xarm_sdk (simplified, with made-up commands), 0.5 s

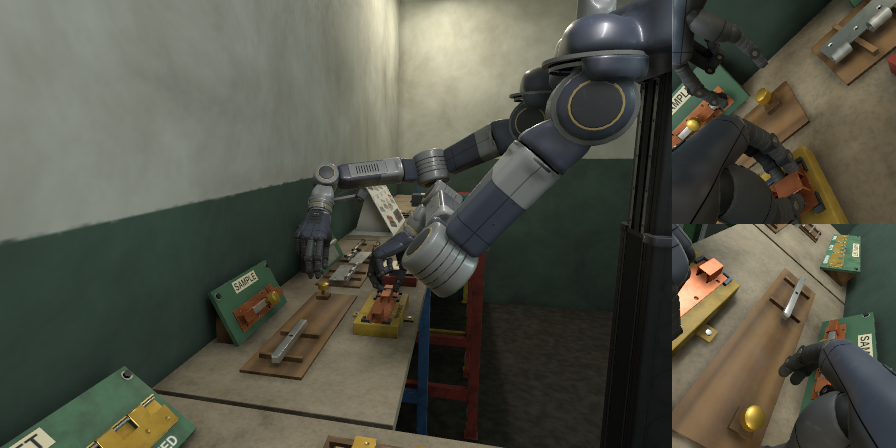R 570 -90 903, -1 0 -100, 0 100 0, 71, tips 15 6 125, 23 92 126, 6 92 125, -10 40 66, -21 39 59. L 403 -90 869, 1 5 -100, -100 1 -1, 15, tips 16 -32 125, 24 -61 126, 6 -61 126, -10 -43 56, -22 -42 50. Base. Camera 258 921 1192, 26 -95 -17, -97 -26 -1
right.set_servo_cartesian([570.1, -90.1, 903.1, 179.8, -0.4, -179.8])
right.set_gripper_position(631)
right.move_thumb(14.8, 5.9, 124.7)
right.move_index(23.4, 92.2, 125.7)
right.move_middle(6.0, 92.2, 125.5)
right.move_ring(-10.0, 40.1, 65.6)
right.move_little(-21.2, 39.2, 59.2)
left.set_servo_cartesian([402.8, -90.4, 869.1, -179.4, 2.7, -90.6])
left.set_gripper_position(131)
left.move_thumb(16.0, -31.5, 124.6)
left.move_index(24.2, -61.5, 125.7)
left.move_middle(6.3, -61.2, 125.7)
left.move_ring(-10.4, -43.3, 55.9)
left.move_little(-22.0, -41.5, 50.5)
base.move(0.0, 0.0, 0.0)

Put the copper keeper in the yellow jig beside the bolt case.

right.set_servo_cartesian([570.2, -90.1, 903.1, 179.8, -0.4, -179.8])
right.set_gripper_position(397)
right.move_thumb(14.9, 18.1, 124.8)
right.move_index(23.4, 78.3, 125.7)
right.move_middle(6.0, 76.8, 125.5)
right.move_ring(-10.1, 40.2, 65.7)
right.move_little(-20.9, 39.8, 58.6)
left.set_servo_cartesian([402.2, -90.3, 866.0, -179.4, 2.8, -90.7])
left.set_gripper_position(238)
left.move_thumb(15.8, -24.4, 124.3)
left.move_index(24.3, -68.8, 125.4)
left.move_middle(6.5, -68.7, 125.4)
left.move_ring(-10.5, -42.4, 57.4)
left.move_little(-21.8, -41.0, 51.9)
base.move(0.0, -0.1, 0.0)
